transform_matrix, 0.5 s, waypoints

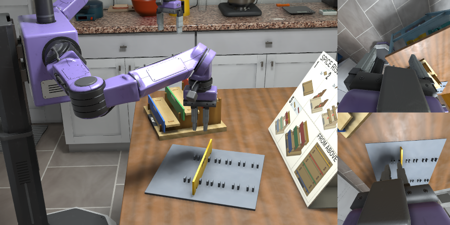R 413 -488 112, 0 1 -100, 87 -50 0, 21. L 584 193 241, 0 0 -100, 50 -87 0, 94. Base. Camera -86 -1545 689, 32 85 -41, 93 -36 -2
right matrix: 0.501 0.865 0.005 0.413 0.865 -0.501 0.007 -0.488 0.008 0.001 -1.000 0.112; gripper: 0.021
left matrix: 0.866 0.500 0.002 0.584 0.500 -0.866 0.000 0.193 0.002 0.001 -1.000 0.241; gripper: 0.094
base: 0.000 0.000 0.000

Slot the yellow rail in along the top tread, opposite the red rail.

right matrix: 0.609 0.794 0.007 0.386 0.794 -0.609 0.000 -0.577 0.005 0.005 -1.000 0.078
